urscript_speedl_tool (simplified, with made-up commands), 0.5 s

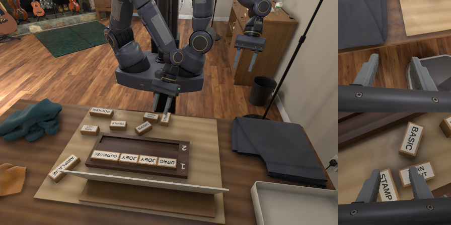R -28 546 607, -24 83 -50, -90 0 43, 44. L 313 399 714, -19 86 -48, -93 0 37, 50. Base. Camera 629, 1 68 73, 100 -2 0

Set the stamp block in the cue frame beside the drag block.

right: speedl(in_tool([-0.071, -0.025, -0.047, 0.21, -0.02, -0.34]), a=5)
right: rq_move(153)
left: speedl(in_tool([0.000, 0.000, 0.000, 0.00, 0.00, 0.00]), a=5)
left: rq_move(140)
set_base([0.000, 0.000, 0.000])
